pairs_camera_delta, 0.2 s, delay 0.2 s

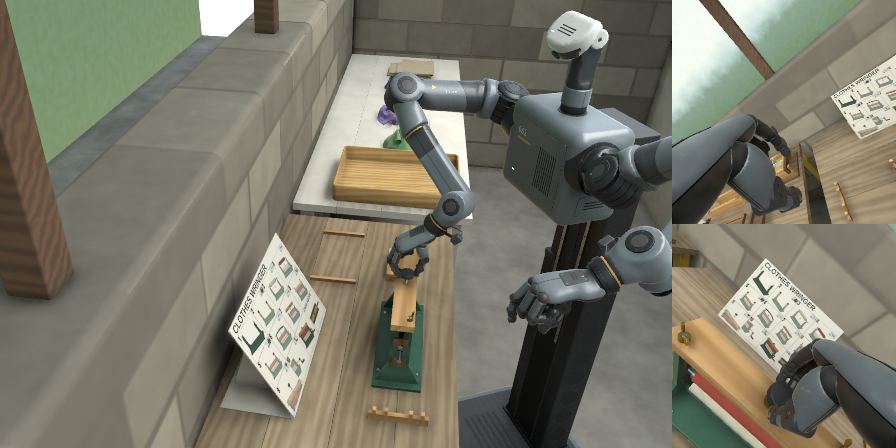R 189 125 1622, -2 85 53, -100 -3 1, 29, tips 17 24 123, 26 70 125, 6 69 124, -14 43 56. L 341 173 1082, -30 81 49, 95 23 21, 26, tips 16 -18 124, 26 -75 125, 6 -44 75, -13 -40 67. Base. Camera 1225, 2 -85 -53

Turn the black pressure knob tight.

R: position x=+1 y=-1 z=+1 rotation rx=+0.2 ry=+12.2 rz=+7.8 grip=-15 thumb thumb_x=+3 thumb_y=+26 thumb_z=-9 index index_x=-1 index_y=-14 index_z=-4 middle middle_x=+0 middle_y=-13 middle_z=-5 ring ring_x=+0 ring_y=+0 ring_z=+0 | L: position x=+0 y=-1 z=+1 grip=-1 thumb thumb_x=+0 thumb_y=+0 thumb_z=+0 index index_x=+0 index_y=+0 index_z=+0 middle middle_x=+0 middle_y=+0 middle_z=+0 ring ring_x=+0 ring_y=+0 ring_z=+0 | base forward=+0 left=+0 turn_left=+0.0
